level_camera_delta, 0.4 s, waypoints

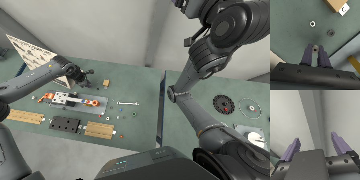R 154 154 369, -21 14 97, 98 0 21, 94. L -371 679 266, 0 100 0, 36 0 -93, 20. Base. Camera 722, 0 95 31, 100 0 0

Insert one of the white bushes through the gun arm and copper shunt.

R500500500 L419376451500500500480 B500500500
